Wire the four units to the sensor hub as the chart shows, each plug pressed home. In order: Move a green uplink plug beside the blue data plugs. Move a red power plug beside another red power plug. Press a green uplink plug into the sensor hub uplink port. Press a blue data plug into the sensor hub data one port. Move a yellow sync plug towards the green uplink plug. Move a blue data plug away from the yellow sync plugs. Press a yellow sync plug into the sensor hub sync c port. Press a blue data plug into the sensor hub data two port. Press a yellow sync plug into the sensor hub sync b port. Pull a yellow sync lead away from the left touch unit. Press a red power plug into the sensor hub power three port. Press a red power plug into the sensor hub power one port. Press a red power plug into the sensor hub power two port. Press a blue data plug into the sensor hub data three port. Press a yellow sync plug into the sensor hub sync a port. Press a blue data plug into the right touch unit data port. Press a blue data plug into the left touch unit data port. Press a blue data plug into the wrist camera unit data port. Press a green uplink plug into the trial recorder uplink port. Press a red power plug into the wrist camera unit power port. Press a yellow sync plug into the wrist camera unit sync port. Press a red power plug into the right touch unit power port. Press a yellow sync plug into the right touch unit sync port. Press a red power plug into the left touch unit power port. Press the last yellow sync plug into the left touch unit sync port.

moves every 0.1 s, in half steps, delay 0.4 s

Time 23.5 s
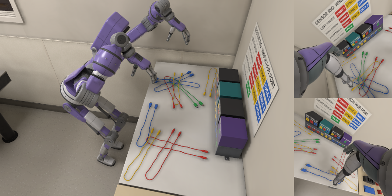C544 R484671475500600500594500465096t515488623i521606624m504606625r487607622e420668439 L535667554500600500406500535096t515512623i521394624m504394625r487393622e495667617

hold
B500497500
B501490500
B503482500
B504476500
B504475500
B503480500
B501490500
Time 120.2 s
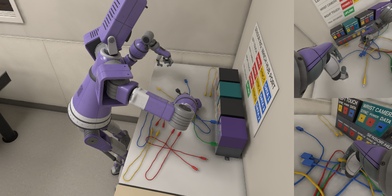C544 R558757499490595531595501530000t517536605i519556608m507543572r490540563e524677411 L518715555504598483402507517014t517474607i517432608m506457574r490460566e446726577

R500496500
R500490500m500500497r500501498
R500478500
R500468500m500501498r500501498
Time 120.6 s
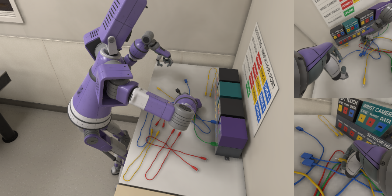C544 R558757499490595531595500530000t517537605i519556608m507543568r490540560e524678411 L518715555504598483402507517014t517474607i517432608m506457574r490460566e446726577

R500464500e503474494
R499466501e503474494
R500478500m500501499r500501499e501482499
R500490500
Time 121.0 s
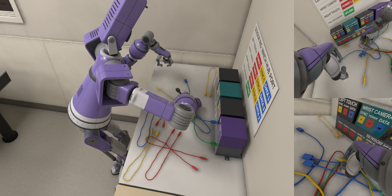C544 R558755499490595531595500530000t517537605i519556608m507543565r490542558e524676411 L518715555504598483402507517014t517474607i517432608m506457574r490460566e446726577

hold
hold
hold
R500484500500506500500
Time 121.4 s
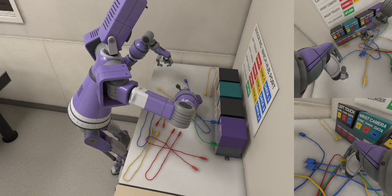C544 R557749499490595531595500530000t517537605i519556608m507545564r490542556e524672410 L518715555504598483402507517014t517474607i517432608m506457574r490460566e446726577

R500470497499514501500
R501458496500528503500
R503456492501540504500
R504460487501552504500
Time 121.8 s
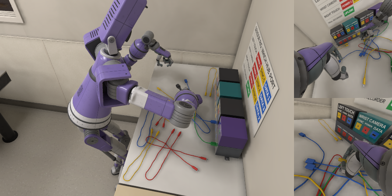C544 R557749499490595531595501530000t517537605i519556608m507545563r490543555e524672410 L518715555504598483402507517014t517474607i517432608m506457574r490460566e446726577

R507470482500558503500
R507482482501560504500
R508488480503562503500e514502528
R507494482503562503500
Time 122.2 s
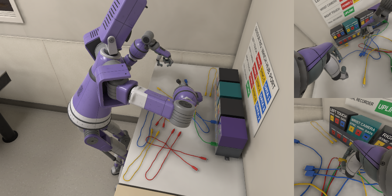C544 R558740498495594533600502507000t517537605i519556608m507545563r490543555e524670409 L518715555504598483402507517014t517474607i517432608m506457574r490460566e446726577

R508498480501562501500
R508500480503562503500
R508500480503562503500
R510500479503562503500
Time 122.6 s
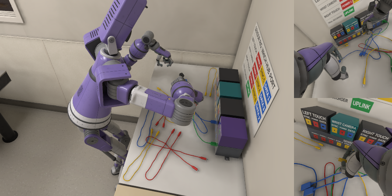C544 R560736494508594534593505465000t517537605i519556608m507545563r490543555e527670414 L518715555504598483402506517014t517474607i517432608m506457574r490460566e446726577

R510504479501562501500
R511506480503562500500
R513508482503562500500e510504538
R517512480504562499500e510492538
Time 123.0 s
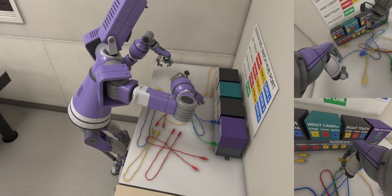C544 R563735489521593530569508428000t517537605i519556608m507545563r490543555e529674421 L518715555504598483402507517014t517474607i517432608m506457574r490460566e446726577

R521518479504560499500e511486540
R527530479504558499500e507502538
R535544479501556499500
R537550483501544499500
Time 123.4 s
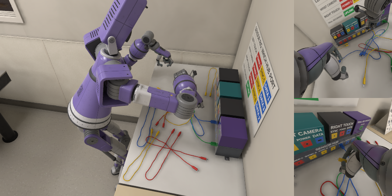C544 R565737485531593522536510407000t517537605i519556608m507545563r490543555e530676427 L518715555504599483402507517014t517474607i517432608m506457574r490460566e446726577

R534552486501530499500
R525540491501518499500
R516526496
R508512500501502499500
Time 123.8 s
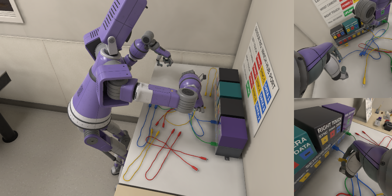C544 R571743480539592510495513401000t517537605i519556608m507545563r490543555e532676435 L518715555504599483402507517014t517474607i517432608m506457574r490460566e446726577

hold
hold
hold
hold
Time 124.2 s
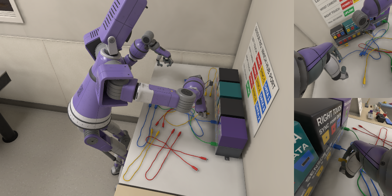C544 R577751478540591504479513403000t517537605i519556608m507545563r490543555e531681440 L518715555504599483402507517014t517474607i517432608m506457574r490460566e446726577

R507502499499504499500
R516504496499508496500
R518504496499508496500
R517502497500508494500
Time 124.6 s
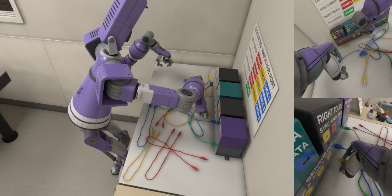C544 R577752478541591504479514403000t517537605i519556608m507545563r490543555e531681440 L518715555504598483402507517014t517474607i517432608m506457574r490460566e446726577

R513500499
R508500497
R508500497
R510500496
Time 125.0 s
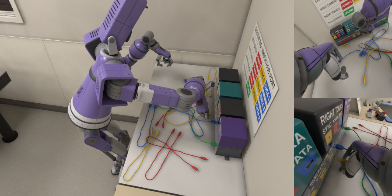C544 R580752477543590502475513404000t517537605i519556608m507545563r490543555e531682442 L518715555504598483402507517014t517474607i517432608m506457574r490460566e446726577

R511500497
R508500497
R508498497
hold
